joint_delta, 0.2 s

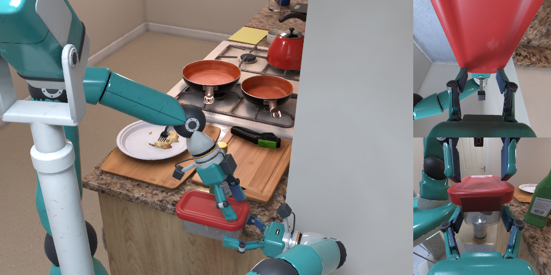R joints -19 79 53 58 102 55, 428 176 119, -74 67 -1, 67 74 0, 75. L joints -5 -1 123 -4 38 -38, 431 174 195, 35 -31 -88, 66 75 0, 60. Torso joints 581. Camera 56 -599 938, 31 78 -54, 93 -37 0

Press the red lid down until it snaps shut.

R500500502501500499491 L512505517504479487500
